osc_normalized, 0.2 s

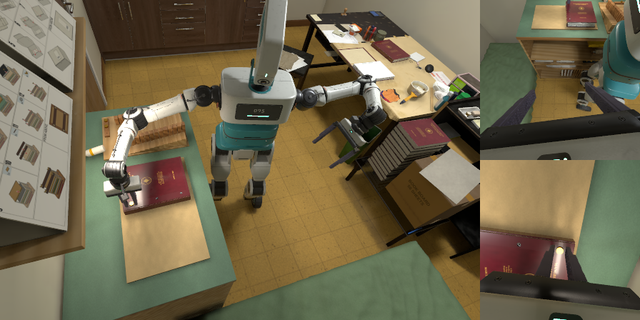R 434 -553 67, 0 0 -100, 23 -97 0, 27. L 307 293 258, 13 -58 -80, -93 -35 10, 128. Base. Camera 986 -248 1151, -58 14 -80, 8 99 12

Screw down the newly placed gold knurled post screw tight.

[0.003, -0.002, -0.001, 0.000, -0.004, 0.332, 0.57, 0.000, 0.000, 0.000, 0.000, 0.000, 0.000, -1.00, 0.000, 0.000, 0.000]
